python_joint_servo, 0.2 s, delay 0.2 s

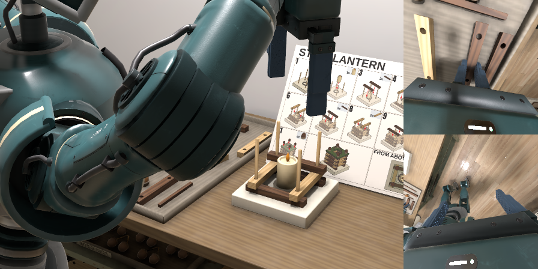R joints 158 55 -114 102 -45 115 -130, 312 -279 507, 0 0 -100, 0 -100 0, 110. L joints 68 116 -115 127 67 -49 -34, 150 469 23, -1 0 -100, -78 -63 1, 19. Torso joints 443. Base. Camera 17 -953 799, 23 87 -44, 96 -26 -1
right.servo_j([2.765, 0.957, -1.983, 1.785, -0.787, 2.007, -2.277])
right.gripper.move(0.110)
left.servo_j([1.184, 2.022, -2.009, 2.213, 1.178, -0.861, -0.590])
left.gripper.move(0.019)
torso.move(0.443)
base.move(0.000, 0.000, 0.000)

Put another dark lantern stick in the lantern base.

right.servo_j([2.764, 0.953, -1.982, 1.779, -0.786, 2.009, -2.279])
left.servo_j([1.220, 2.065, -1.825, 2.324, 1.288, -1.061, -0.571])
left.gripper.move(0.000)
torso.move(0.442)
